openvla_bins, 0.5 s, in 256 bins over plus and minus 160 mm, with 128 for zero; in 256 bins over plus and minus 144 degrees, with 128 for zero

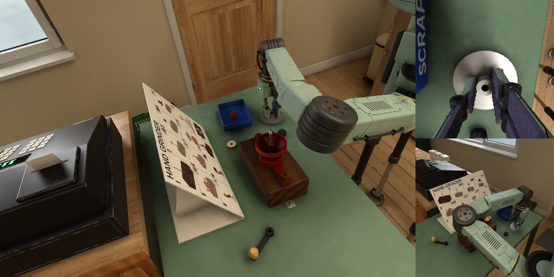R 241 -99 974, 17 71 69, 94 -32 9, 20. Base. Camera 672, -17 -70 -69

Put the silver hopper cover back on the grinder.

114 113 73 128 128 128 1 128 128 128
